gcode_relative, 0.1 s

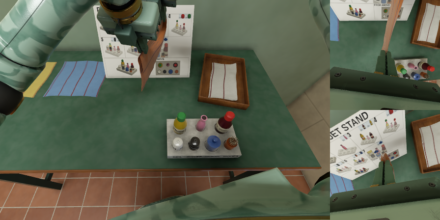R 659 -145 1099, 44 -25 -86, -48 -88 1, 2. L 502 -52 1099, 37 -21 -91, -48 -88 0, 2. Base. Head -15 56. Camera 149 -18 1326, 54 -14 -83, -26 -97 0

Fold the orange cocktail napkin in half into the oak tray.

T1 G91 G1 X0.0 Y0.0 Z0.0 A0.0 B0.0 C0.0 S0.9
T2 G91 G1 X0.0 Y0.0 Z0.0 A0.0 B0.0 C0.0 S0.0
M100 (base) -4.3 -22.5 0.0
